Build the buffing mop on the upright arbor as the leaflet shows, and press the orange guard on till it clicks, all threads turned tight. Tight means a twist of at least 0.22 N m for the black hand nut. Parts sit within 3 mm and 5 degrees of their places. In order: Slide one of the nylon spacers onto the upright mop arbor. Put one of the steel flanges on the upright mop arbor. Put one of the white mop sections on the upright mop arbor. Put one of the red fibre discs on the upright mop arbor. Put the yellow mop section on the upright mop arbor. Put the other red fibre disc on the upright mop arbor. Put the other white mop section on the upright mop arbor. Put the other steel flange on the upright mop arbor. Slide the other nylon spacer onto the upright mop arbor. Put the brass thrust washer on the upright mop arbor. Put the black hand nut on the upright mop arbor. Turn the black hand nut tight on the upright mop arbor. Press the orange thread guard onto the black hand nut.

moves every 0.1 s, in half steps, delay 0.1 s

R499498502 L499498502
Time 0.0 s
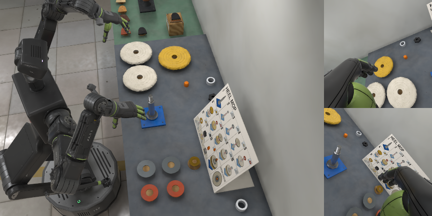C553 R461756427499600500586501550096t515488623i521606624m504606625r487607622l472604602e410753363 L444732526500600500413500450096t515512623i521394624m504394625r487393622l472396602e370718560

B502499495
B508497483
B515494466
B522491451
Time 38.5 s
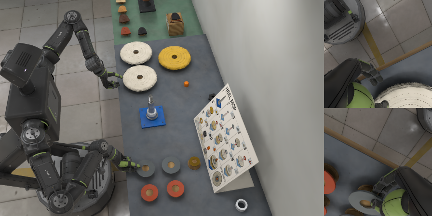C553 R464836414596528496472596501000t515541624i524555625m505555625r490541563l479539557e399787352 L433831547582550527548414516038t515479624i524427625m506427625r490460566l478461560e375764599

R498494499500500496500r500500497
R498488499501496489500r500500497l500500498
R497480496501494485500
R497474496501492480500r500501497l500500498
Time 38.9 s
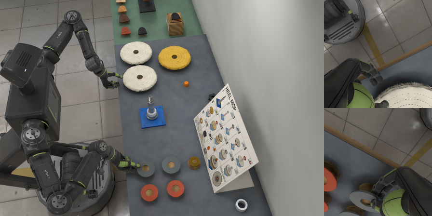C553 R465834414597523498477597501000t515540624i525555625m505555625r490540560l479539554e397787351 L433831547582550527548414516038t515479624i524427625m506427625r490460566l478461560e375764599

R498470495500490478500
R498470495500490478500
R497470496500490478500m500492496r500501498l500501499
R500468500500490478500
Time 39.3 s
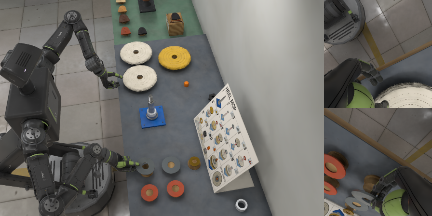C553 R464828413600507505493600500000t515540624i524554625m505555624r490541557l479539552e391786348 L433830547582550527548414516038t515479624i524427625m506427625r490460566l478461560e375764599

R502458514501486480500
R507442539501480485500m500492497r499501499l500501499
R511428559503476490500e521486508
R510426570503476495500e534482513
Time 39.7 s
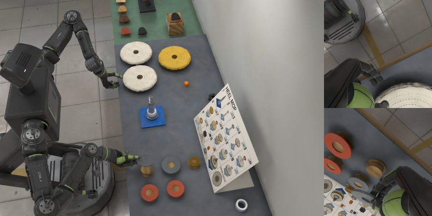C553 R466817419598495517505600501000t515540624i524554625m506555624r490542556l478541551e388785346 L433830547582550527548413516038t515479624i524427625m506427625r490460566l478461560e375764599

R511424572502474496500
R512428571502474496500
R512430573502474496500
R512436578500472496500
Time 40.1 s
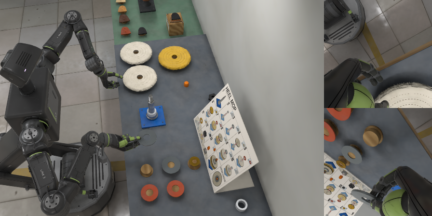C553 R468801435593492536507600504000t515540624i524554625m506555625r490542556l478541551e396781350 L433831547582550527548414516038t515479624i524427625m506427625r490460566l478461560e375764599

R513444585500470496500
R515458590502470496500e555482539
R515472595502468496500e555484543
R516484598502466496500t503521491i497490496r500501500l500501500e552492544
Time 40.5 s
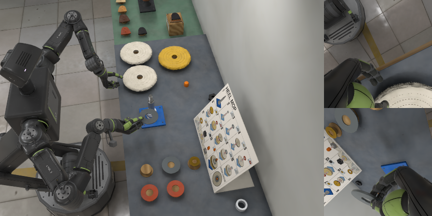C553 R471791455583490555508599506000t515540624i524554625m506555625r490542556l478541551e407778357 L433830547582550527548414516038t515479624i524427625m506427625r490460566l478461560e375764599

R517494596503466495500e548496547
R515498590503466495500
R512500578502472496500
R508500555501480498500
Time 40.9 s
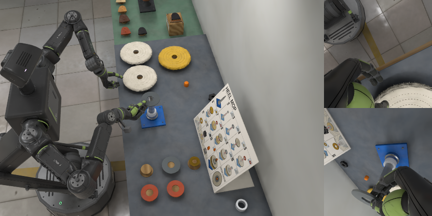C553 R474790477566487574509599510000t515540624i524554625m506555625r490543556l478542551e418776368 L433831547582550527548414516038t515479624i524427625m506427625r490460566l478461560e375764599

R504500533501488498500
hold
R497498501500498500500
hold
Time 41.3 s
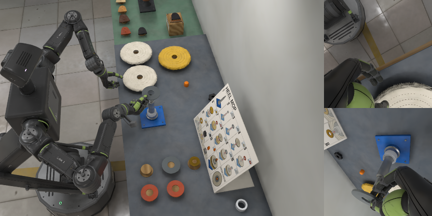C553 R475790483560486579509599511000t515540624i524554625m506555625r490543556l478542551e422777373 L433831547582550526548414516038t515479624i524427625m506427625r490460566l478461560e375764599

hold
hold
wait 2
R499498497
hold
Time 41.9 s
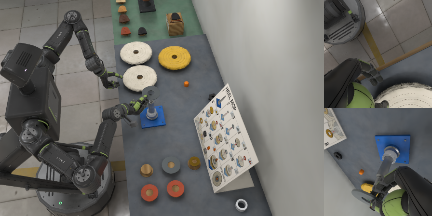C553 R475790483560486579508599511000t515540624i524554625m506555625r490543556l478542551e422776373 L433831547582550527548414516038t515479624i524427625m506427625r490460566l478461560e375764599

hold
hold
R495512506504500500500
R492532512507500499500
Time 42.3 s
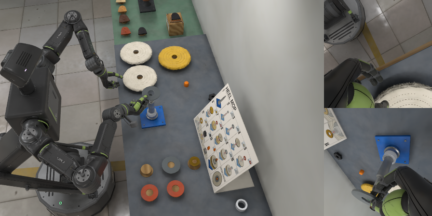C553 R475790483560486579508599511000t515540624i524554625m506555625r490543556l478542551e422776373 L433831547582550527548414516038t515479624i524427625m506427625r490460566l478461560e375764599

R493548510
R496554504503500499500
R497550501e499530502
R497538501e499522502
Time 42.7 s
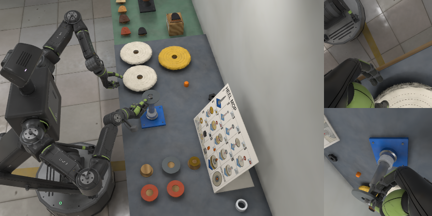C553 R474802485560484578508599514000t515540624i524554625m506555625r490543556l478542551e423784373 L433831547582550526548414516038t515479624i524427625m506427625r490460566l478461560e375764599

R498520499e499512502
Re500502500
hold
hold
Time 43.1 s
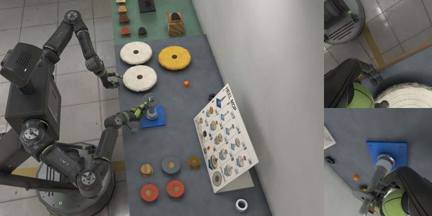C553 R474806485560484578508599514000t515540624i524554625m506555625r490543556l478542551e423787373 L433831547582550526548414516038t515479624i524427625m506427625r490460566l478461560e375764599

hold
hold
R498502499499500502500 L511508501
R496506500500500504500m499493497 L523518503
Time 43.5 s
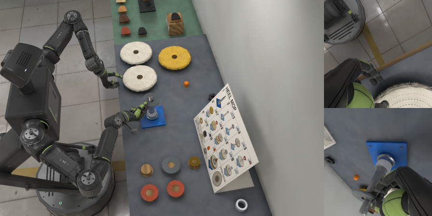C553 R474806485560484578508599514000t515540624i524554625m506555625r490543556l478542551e423787373 L433831547582550526548414516038t515479624i524427625m506427625r490460566l478461560e375764599

R497512501 L532514507
R498520499 L537506512
R498530499 L535502511
R498536499 L528500507501500498500t500495500i500506500m500506500
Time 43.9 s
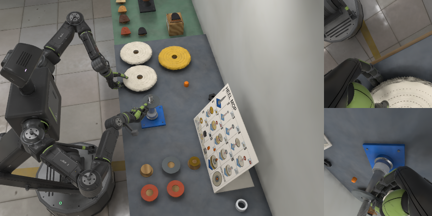C553 R474810485560485579506599514000t515540624i524554625m506555625r490543556l478542551e423788374 L441834549582550527548414516038t515479624i524427625m506427625r490460566l478461560e378766598

R498546499 L513498504503500495500t500489500i500512500m500512500
R496554498 L500496500504500488500t500489501i500512500m500512500
R496550498e495528502 L492496498507500481500t500490501i500506500
R498538499 L490496497509500478500t500497500i500506500m500506500
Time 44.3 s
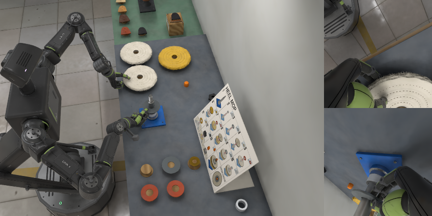C553 R473821485560485579506599514000t515540624i524554625m506555625r490543556l478542551e422796374 L444834550585545528542410514017t515470625i524437626m506437626r490460566l478461560e379766597

R498520499 L490496497508500475500t500499499i500502499m500501499
R498506499 L488496496509500473500t501485494i499509497m499508496r500500498l501500499
L488494496509500473500t503471488i498513495m499512494r500500497l501500497
L491494496507502477500t505464483i497517493m499516492
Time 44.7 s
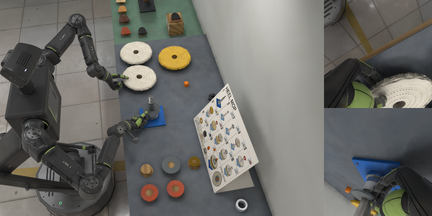C553 R474825485560485578506599514000t515540624i524554625m506555625r490543556l478542551e421798374 L442832550592526530525403507012t515467624i524440625m506440624r490460565l479461559e379769598

L493496496505502480500t505464481i497518492m499517491r500500497
L495496497504500487500t505463481i496519492r500500497l501500498
L496496498502500492500t505465483i496518493m499516493l501499498
Lt504467484i496517493m500515493r500500497l500499498
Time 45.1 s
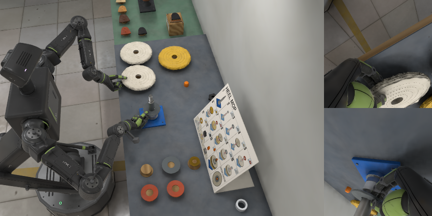C553 R474825485560485578506599514000t515540624i524554625m506555625r490543556l478542551e421798374 L441832549594513530513401504010t515466624i523441625m505441624r490460562l479461556e380772598

Lt504469486i498516494m501513495l500500498
Lt503472488i499514495m500510496r500499497l500500498
Lt502475490i499512496m500509497l500499498
Lt502478492i499511496m499508497r500499498l500499498
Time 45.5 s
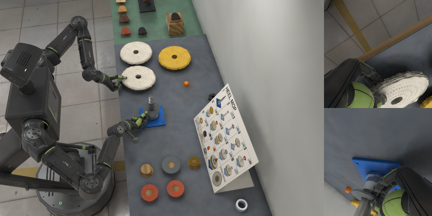C553 R474825485560485578506599514000t515540624i524554625m506555625r490543556l478542551e421798374 L441832549595513530512401504010t515467624i523441625m506442624r490460559l479460553e380773598

Rm500494498 Lt501480493i499510497m500507497r500499498
Lt501482494i499508497m500506498l500499499
Lt501483494r499499499l500499499
L496496498t501483494m500505498r499499499
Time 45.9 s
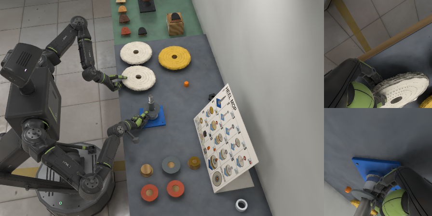C553 R474825485560485578506599514000t515540624i524554625m506555625r490543556l478542551e421798374 L441832549595513530512401504011t515468624i523442625m506442624r490459557l478459552e380773598

Lt501482494i499507498r499498499
Lt501479492i499508497m500507497
Lt502478492i499509497
Lt502478491m499508497
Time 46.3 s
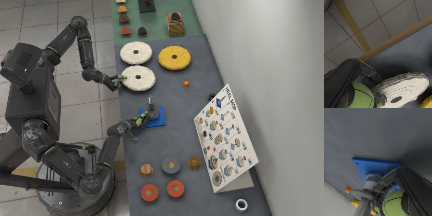C553 R474825485560485578506599514000t515540624i524554625m506555625r490543556l478542551e421798374 L441831549595513530512401504011t515467624i524442625m507441624r490457556l478458551e380773598

R496498496498500499500t502511496i499495498m500497499 Lt502477491i498509497
R491498491t499500500i500499500m500499500
R488498487496500503500t500498500i500502500m500502500 L499488502501502498500
R487500485493500505500t500496500i500503500m500504500 L501468507502510501500e470476512
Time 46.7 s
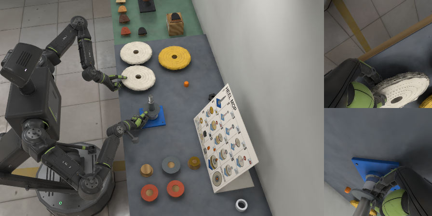C553 R473825484560486579506599513002t515539624i524556626m506556626r490543556l478542551e421798374 L441831549595513530512401504010t515467624i523441625m506441624r489457556l478458551e380773598

R489500486489500504500t500494499i500505499m500506499r500499502l500499501 L506448510502518501500e443472525
R490500488489500504500t500495500i499505500r500496504l501498505 L512432508500522500500e430474528
R489502490488500505500i499505500r500499505l501499503 L524422496498526499500
R490500488488500505500r500499503l501498505 L538418477499528497500
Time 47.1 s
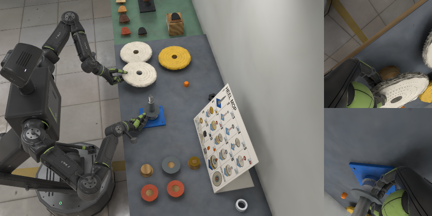C553 R471826481560494579502600505014t515533624i524562625m506562625r490541559l478540554e421794372 L443820550598513517513401502010t515467624i523441625m506441624r489457556l478458551e369768602

R487496482487500509500t500497500i500503499m500502500r500501505l501499504 L548420462499528497500
R478486469481500515500t500497500i500501500 L554418455499528497500
R472480448479506519500t500496500i500502500m500503500e488444479 L552422454500530496500
R473482424481518520500r500500502l500500502 L547424450501532494500e519464480
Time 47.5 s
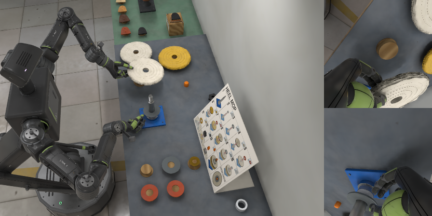C553 R467825476561509579494600493019t515530624i524565625m506564625r490541564l479539558e421788371 L454802542599512495512401500010t515467624i523441625m506441624r489457556l478458551e368760601

R478488406487526518500 L540432442500532496500e523464480
R484494398492532516500 L536446433498534495500e527468478
R490498394493536514500r500499501 L526466426498536495500e530484479
R494498396493536514500 L514482422500536496500e532490480
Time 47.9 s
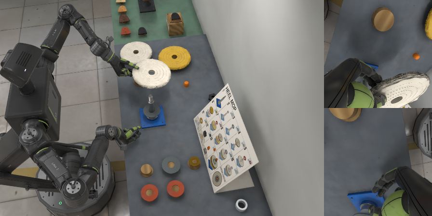C553 R464824455573525564479597486023t515528624i523566625m506566625r490541565l478539560e412780361 L463790527595509471509400498010t515467624i523441625m506441624r489457556l478458551e373753596

R492496395496536513500 L505494418498536495500e535494479
R491498397496536513500 L500500420498536495500e535498479
R491498397494538513500 L498504432500530496500e531502482
R495498399494536513500 L497502452500522496500e523502485
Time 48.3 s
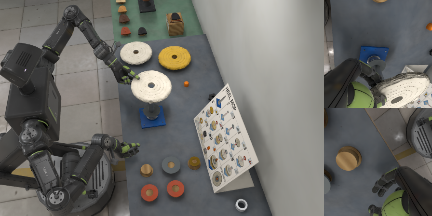C553 R463825431584535541466593490023t515528624i523566625m506566625r490540566l478539560e399779352 L464789508584506446506400497010t515467624i523441625m506441624r489457556l478458551e380751592

R495498399496536513500 L498500472499514497500e513500491
R493496398496536513500 L498498490
R493496398493536514500
R495498399493536514500
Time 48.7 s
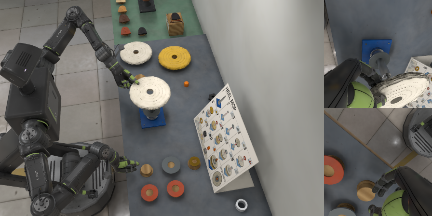C553 R462825408588545516455589497023t515528624i523566625m506566625r490540566l478539560e388779346 L464789503579506439504400496010t515467624i523441625m506441624r489457556l478458551e384751589

R496506406494534513500
R495522412495532511500
R497532436496524509500
R497538465497514505500
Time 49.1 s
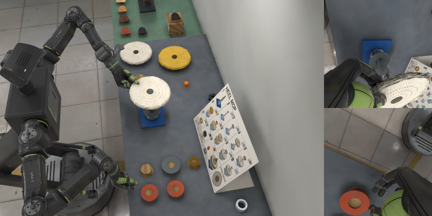C553 R462829386584554493447584505023t515528624i523566625m506566625r490540566l478539560e380780344 L464789503579506440504400496010t515467624i523441625m506441624r489457556l478458551e384751589

R498530490
R498514499 L497498501498500499500
hold
hold
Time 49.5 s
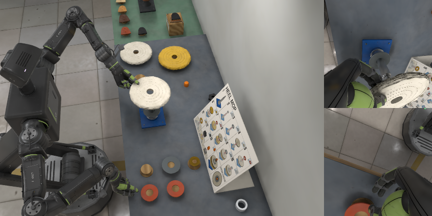C553 R462834384583555489446584507023t515528624i523566625m506566625r490540566l478539560e380780343 L464789503579505440504400497010t515467624i523441625m506441624r489457556l478458551e384751590

hold
hold
L498498504
R500494504
L498498504
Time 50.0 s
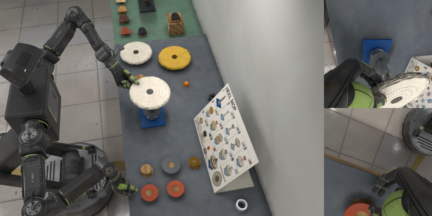C553 R462834384583555489446584507023t515528624i523566625m506566625r490540566l478539560e380780343 L464789503579505440504400497010t515467624i523441625m506441624r489457556l478458551e384751590

L498498504
hold
hold
L499512502498500495500
